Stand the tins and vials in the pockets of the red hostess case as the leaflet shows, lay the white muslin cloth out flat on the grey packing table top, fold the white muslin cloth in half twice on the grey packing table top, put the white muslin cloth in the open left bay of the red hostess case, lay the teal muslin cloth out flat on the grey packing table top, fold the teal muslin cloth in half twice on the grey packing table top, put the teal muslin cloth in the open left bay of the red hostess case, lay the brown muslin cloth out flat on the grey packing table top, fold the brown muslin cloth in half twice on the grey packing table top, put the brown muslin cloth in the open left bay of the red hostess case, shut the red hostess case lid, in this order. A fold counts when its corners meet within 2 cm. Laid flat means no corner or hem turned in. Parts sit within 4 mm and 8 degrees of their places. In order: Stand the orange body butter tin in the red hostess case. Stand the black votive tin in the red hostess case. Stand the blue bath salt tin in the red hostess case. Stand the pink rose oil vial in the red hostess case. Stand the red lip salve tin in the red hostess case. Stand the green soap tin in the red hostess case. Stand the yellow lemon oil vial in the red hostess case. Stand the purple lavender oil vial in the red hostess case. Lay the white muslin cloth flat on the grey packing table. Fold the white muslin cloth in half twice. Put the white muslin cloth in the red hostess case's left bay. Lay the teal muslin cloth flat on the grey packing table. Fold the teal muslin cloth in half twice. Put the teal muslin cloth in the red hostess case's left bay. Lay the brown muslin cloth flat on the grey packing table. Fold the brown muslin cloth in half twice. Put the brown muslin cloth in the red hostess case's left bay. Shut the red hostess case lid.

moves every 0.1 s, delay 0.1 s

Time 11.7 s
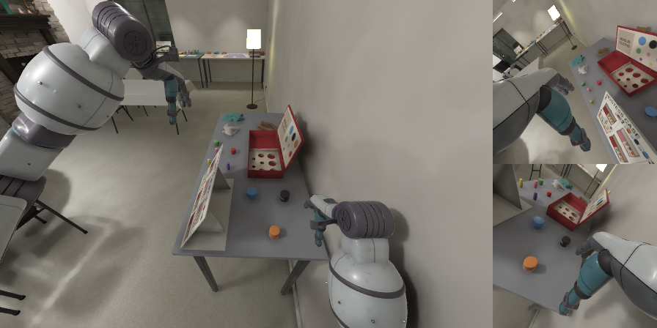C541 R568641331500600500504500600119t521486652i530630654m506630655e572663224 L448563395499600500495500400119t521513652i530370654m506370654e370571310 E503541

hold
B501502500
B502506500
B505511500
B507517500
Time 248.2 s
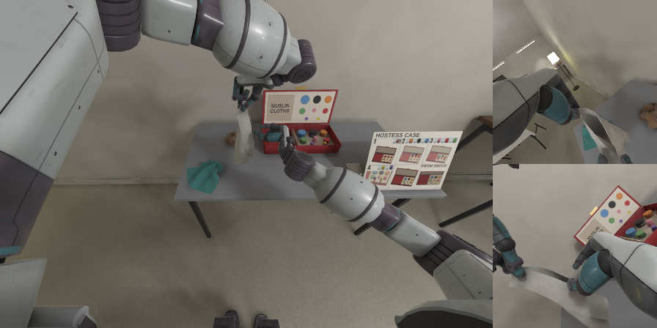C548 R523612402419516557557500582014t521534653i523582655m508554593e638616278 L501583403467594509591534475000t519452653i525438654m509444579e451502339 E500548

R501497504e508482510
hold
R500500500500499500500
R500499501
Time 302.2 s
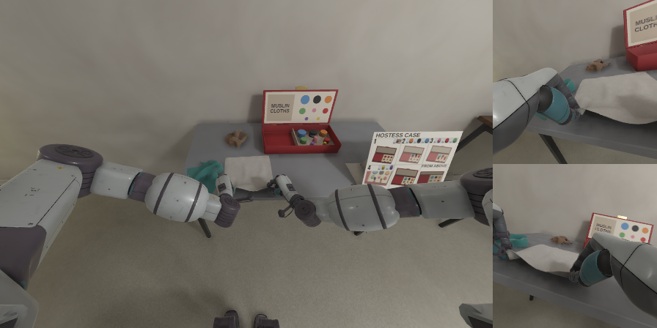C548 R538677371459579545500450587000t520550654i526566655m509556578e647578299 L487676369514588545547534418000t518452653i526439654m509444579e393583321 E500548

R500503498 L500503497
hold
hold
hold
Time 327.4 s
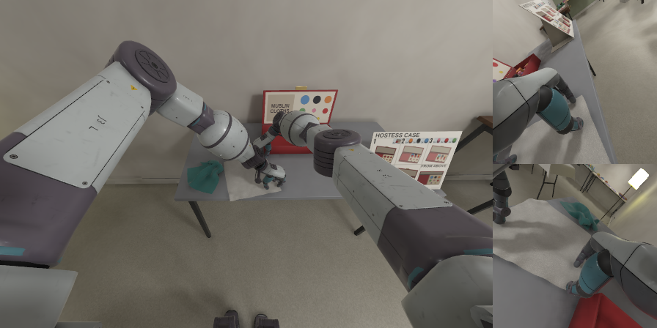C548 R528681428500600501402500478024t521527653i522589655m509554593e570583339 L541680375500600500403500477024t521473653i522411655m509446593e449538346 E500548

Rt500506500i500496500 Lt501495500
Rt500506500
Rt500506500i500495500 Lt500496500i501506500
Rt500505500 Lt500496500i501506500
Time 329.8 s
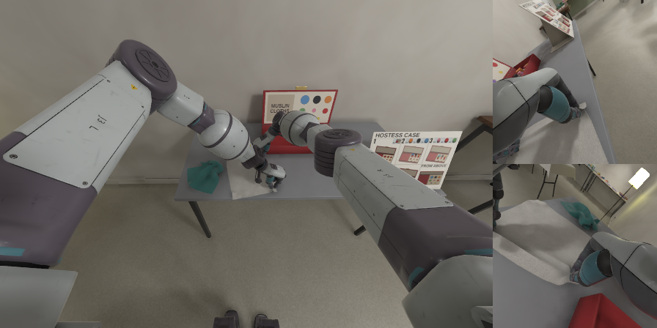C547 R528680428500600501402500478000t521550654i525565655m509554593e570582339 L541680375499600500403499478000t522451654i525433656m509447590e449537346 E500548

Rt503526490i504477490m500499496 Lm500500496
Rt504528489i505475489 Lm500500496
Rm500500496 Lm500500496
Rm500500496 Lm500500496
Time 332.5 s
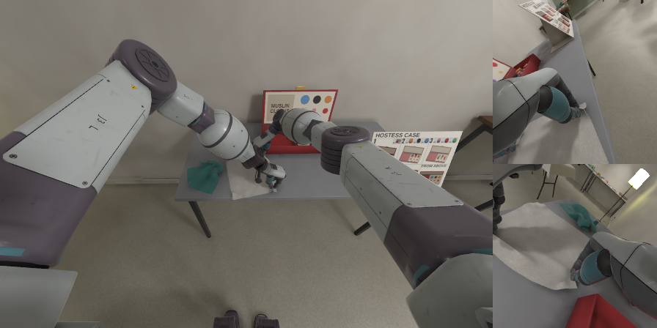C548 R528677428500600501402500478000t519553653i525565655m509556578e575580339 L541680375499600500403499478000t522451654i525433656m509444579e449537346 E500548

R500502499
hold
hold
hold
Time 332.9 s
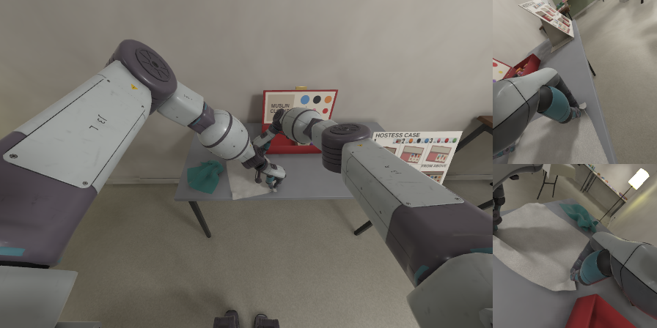C548 R528677428500600501402500478000t519553653i525565655m509556578e575579339 L541680375499600500403499478000t522451654i525433656m509444579e449537346 E500548

hold
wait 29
R500498501 L499501500
R500495501 L499499500
R500492501 L500495500
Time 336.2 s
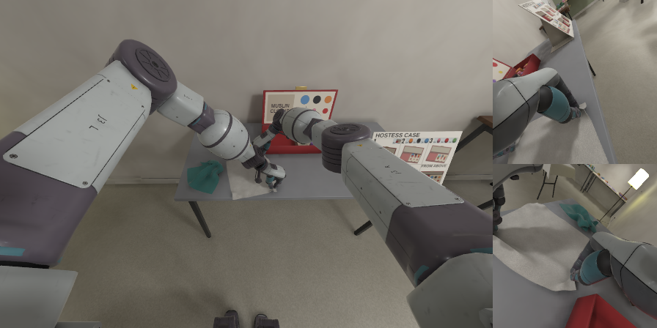C548 R528677428500600500402500478000t519553653i525565655m509556578e575579339 L541680375499600500403499478000t522451654i525433656m509444579e449537346 E500548

R500491500 L500492500
R500492499 L500490499
R500493499 L500490499
R500495499 L500491500
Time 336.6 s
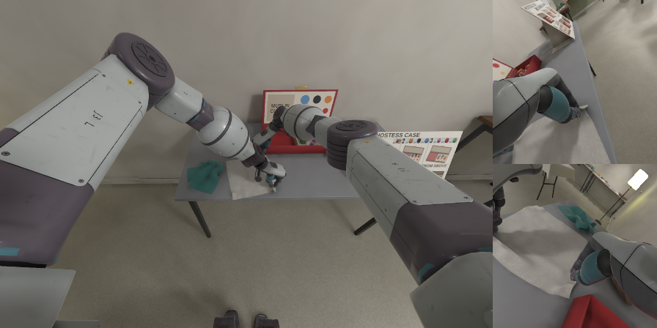C548 R528673428500600501402500478000t519553653i525565655m509556578e578576339 L541677375499600500403499478000t522451654i525433656m509444579e449534346 E500548

R501497500t502503498i501495498 L500494500
Rt502501498i501498499m500499502 L500498500
Rt502500499i501499500m500499505
Rt502503499i501498500m500499506
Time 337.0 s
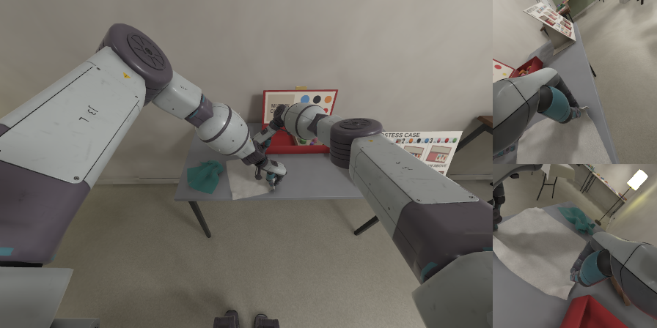C548 R528672428500600501402500478000t520551653i525566655m509556579e580575339 L541674375499600500403499478000t522451654i525433656m509444579e449531346 E500548

Ri501497499
hold
Rm500500501
R501501500500500499500t501503499
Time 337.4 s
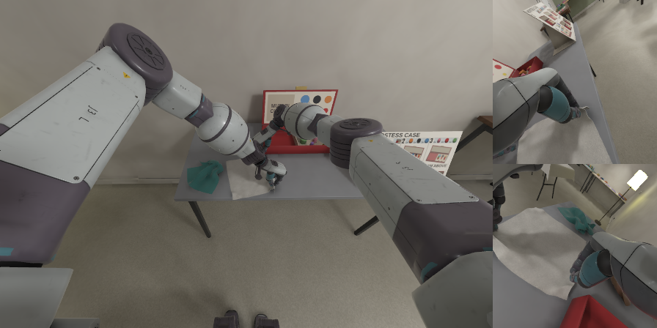C548 R528671428500600501402500478000t520550653i526566655m509555584e580575339 L541674375499600500403499478000t522451654i525433656m509444579e449531346 E500548

R506501501t501496500i500504501m500500502 L500500500
R511502502500500499500t500484500i498515501m500500505
R509503502500500499500t501477500i498520500m500500507
R503504501t500480500i496521500m500500506
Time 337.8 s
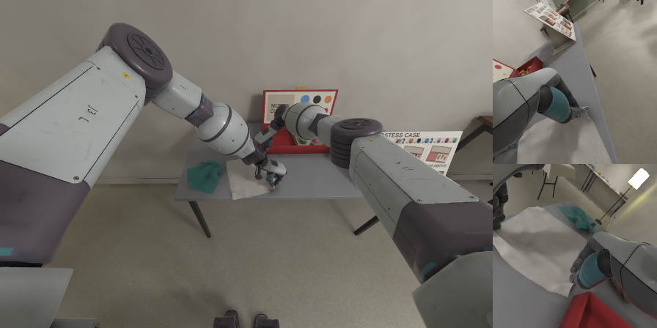C548 R531672429501600501402501478000t521546653i526571656m509555587e580575339 L541674375499600500403499478000t522451654i525433656m509444579e449531346 E500548

R500504500t500489500i498511499
R500505500
R500505500
R500505500t500501500
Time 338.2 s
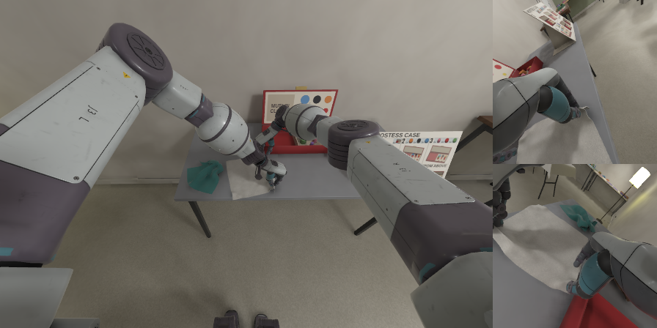C548 R531673429502600501402502478025t521527653i523589655m509555593e578576339 L541674375499600500403499478000t522451654i525433656m509444579e449531346 E500548

R500505500
R500505500i499499499
R500505500
R499505500i500499500
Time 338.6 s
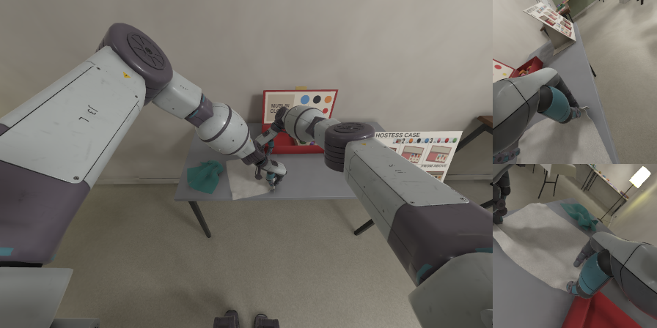C548 R531676429502600501402502478024t521527653i523589655m509555593e576578339 L541674375499600500403499478000t522451654i525433656m509444579e449531346 E500548

R499505500
R500505500
R501505500
R500505500
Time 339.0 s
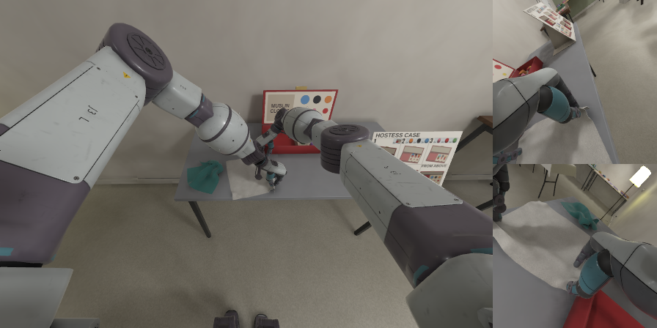C548 R531678429502600501402502478024t521527653i523588655m509555593e574580339 L541674375499600500403499478000t522451654i525433656m509444579e449531346 E500548

R500505500
R499504500
R500504500
R500504500
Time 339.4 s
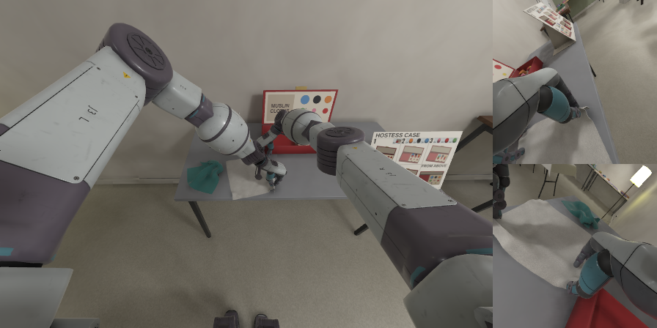C548 R531680429502600501402502478024t521527653i523588655m509555593e572581339 L541674375499600500403499478000t522451654i525433656m509444579e449531346 E500548

R501504500
R500504500
hold
Ri499500500
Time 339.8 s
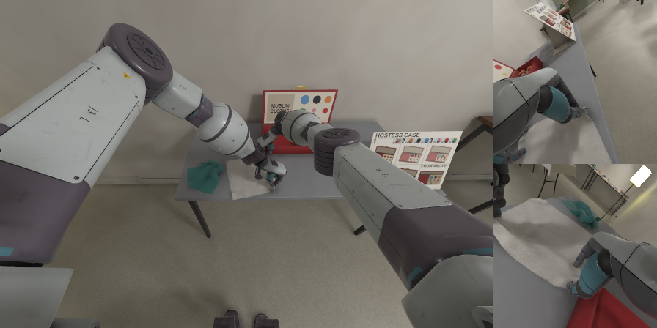C548 R531681429501600501402501478024t521527653i523588655m509555593e569582339 L541674375499600500403499478000t522451654i525433656m509444579e449531346 E500548

Ri499501500
hold
Rt501501500i500499500
Rt500505500i500496500
hold
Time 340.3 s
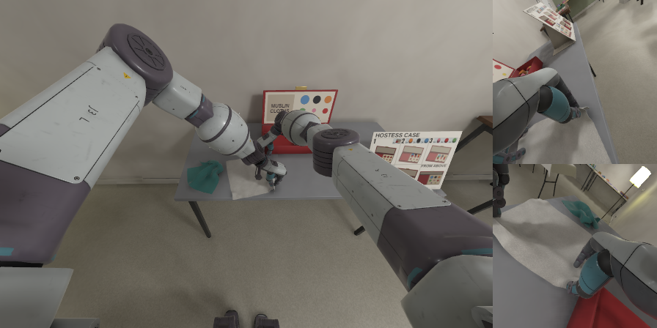C548 R531681429501600501402501478023t521528653i522588654m509555593e569582339 L541674375499600500403499478000t522451654i525433656m509444579e449531346 E500548

Rt500504500
Rt500504500i500495500
hold
Rt500503500i501495500
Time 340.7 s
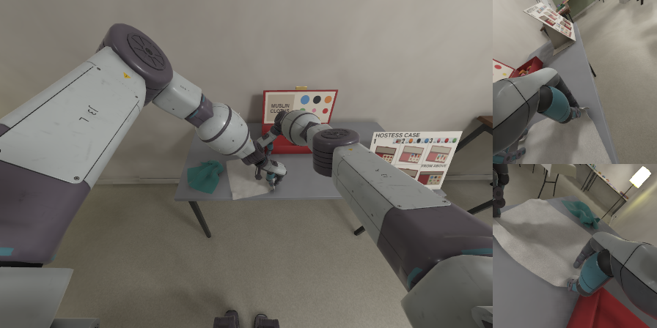C548 R531680429501600501402501478016t521533653i522585655m509555593e569582339 L541674375499600500403499478000t522451654i525433656m509444579e449531346 E500548

Rt500503500i501494500
Rt500503500i501494500
Rt500503500i501493499
Rt500503500i501492499
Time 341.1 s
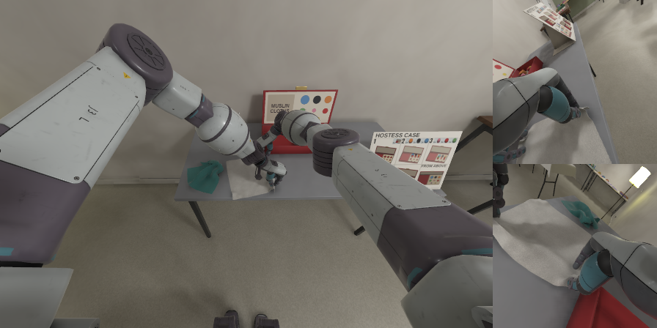C548 R531680429501600501402501478011t521537653i523582656m509555593e569582339 L541674375499600500403499478000t522451654i525433656m509444579e449531346 E500548

Rt500503500
Rt500503500
Rt500503500i501495500
Rt500504500
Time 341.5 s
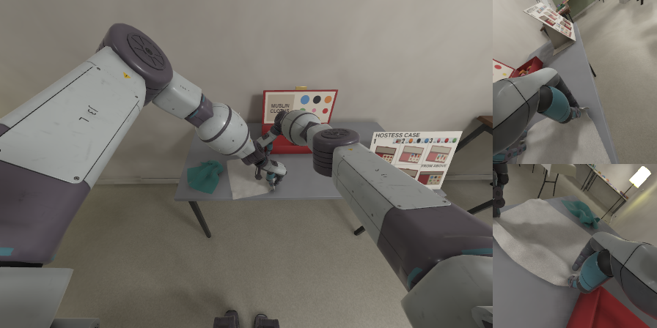C548 R531680429501600501402501478005t522540653i524577655m509555593e569582339 L541674375499600500403499478000t522451654i525433656m509444579e449531346 E500548

Ri501495500
Rt500504500i501493500
Rt500504500
Ri501492499
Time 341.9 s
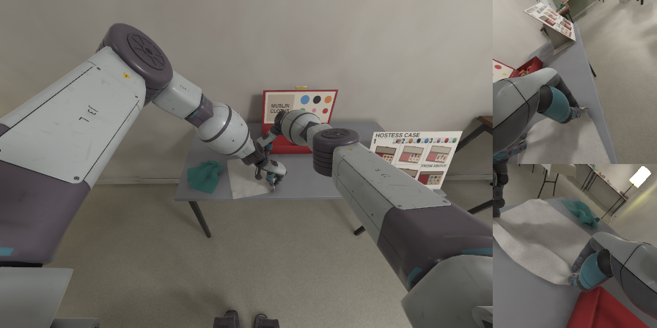C548 R531680429501600501402501478000t522544653i524573656m509555593e569582339 L541674375499600500403499478000t522451654i525433656m509444579e449531346 E500548

Rt499504500i501491499
Rt500504500i501492499
Rt500505500i501492498
Rt500506500i501495499
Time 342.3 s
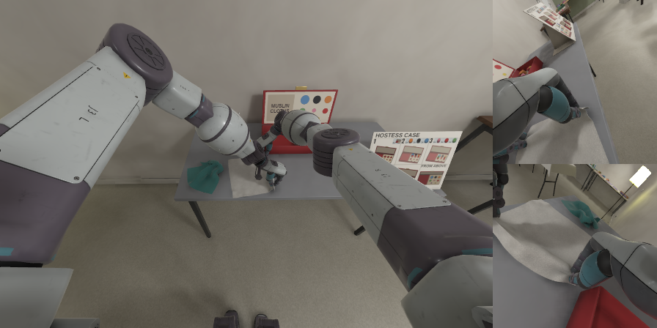C548 R531680429501600501402501478000t521546654i524569656m509555593e569582339 L541674375499600500403499478000t522451654i525433656m509444579e449531346 E500548

Rt500508498i501491498
Rt501519494i503481494m500500497
Rt502527489i505471488m500499496
Rt503529489i506469487
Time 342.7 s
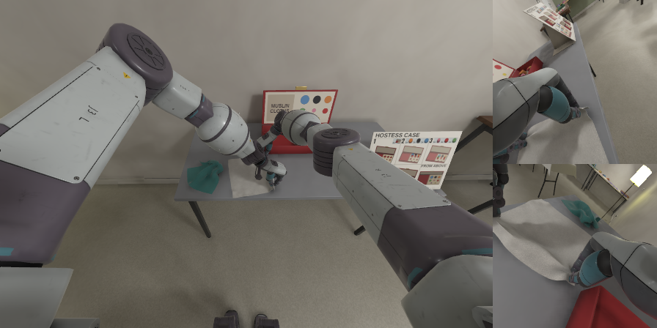C548 R531680429502600501402502478000t521547654i524568656m509555591e569582339 L541674375499600500403499478000t522451654i525433656m509444579e449531346 E500548

Rm500500496
Rm500500496
Rm500500496
Rm500500496
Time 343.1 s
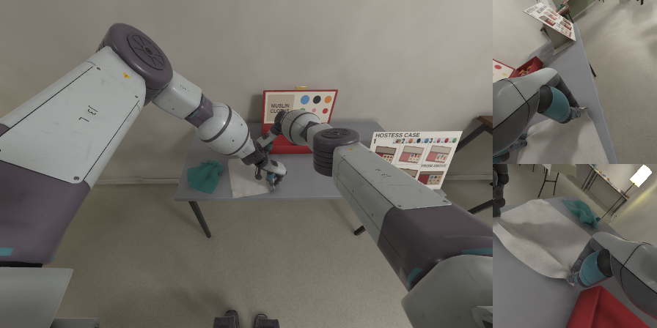C548 R531680429502600501402502478000t521547654i524568656m509554586e569582339 L541674375499600500403499478000t522451654i525433656m509444579e449531346 E500548

Rm500500496
Rm500500496
Rm500500497
Rm500501497
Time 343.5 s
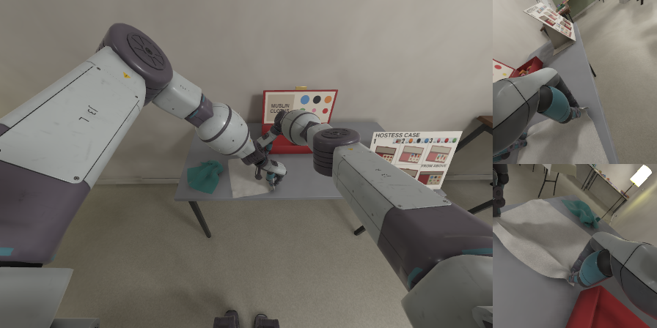C548 R531680429502600501402502478000t521547654i524568656m509554582e569582339 L541674375499600500403499478000t522451654i525433656m509444579e449531346 E500548

hold
Rm500501499
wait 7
R501502499 L501501500500501500500
R502499498500501500500 L502502498500502499500
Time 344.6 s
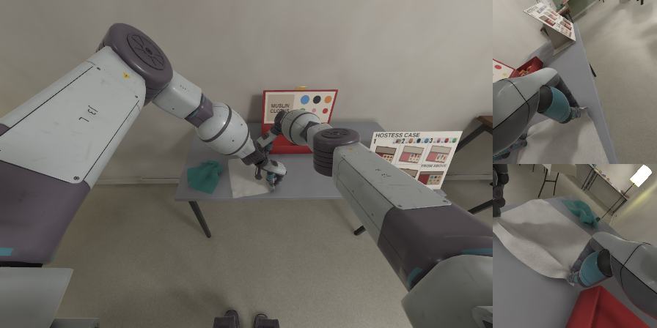C548 R531680429502600501402502478000t521547654i524568656m509555579e569582339 L541674375499600500403499478000t522451654i525433656m509444579e449531346 E500548

R504496498500502501500 L503502496500502499500
R506492497500502502500 L504502495500503500500
R507490495500503502500 L505502493500504500500
R510492492500505501500e537488496 L505502491500505500500
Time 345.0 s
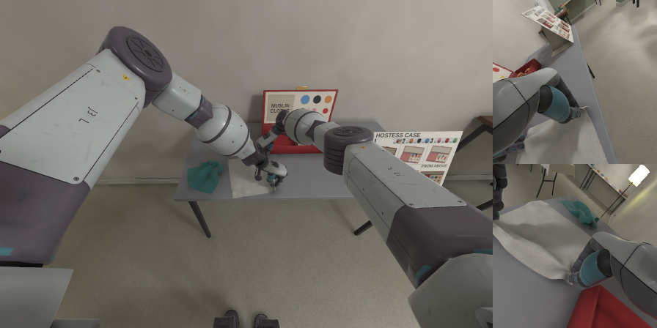C548 R533678428501600501402501480000t521547654i525567656m509555579e578580338 L542674373500600500402500481000t522451654i525433656m509444579e449532345 E500548

R512497489499506501500e537489494 L505502490500505500500
R512499489500506501500 L505501491500505500500
R513500490500506501500 L505501491499505500500
R513501490500505501500 L505502490499505500500
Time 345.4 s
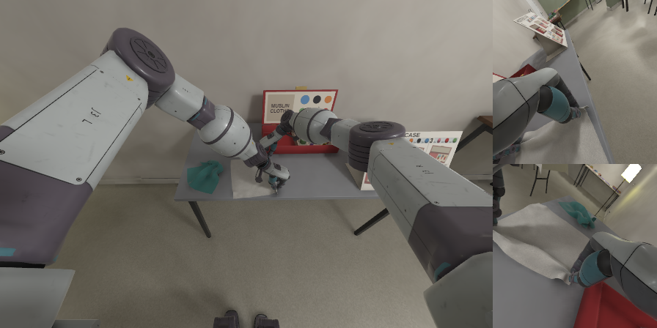C548 R537676424501600501401501488000t521547654i525567656m509555579e594575336 L544675370500600501401500488000t522451654i525433656m509444579e450533346 E500548

R514500490499505501500 L505501489500505500500
R513501489499505500500 L504501489500505500500
R512500491500504500500 L503501490500504500500
R510501493500503501500 L503501492500504500500
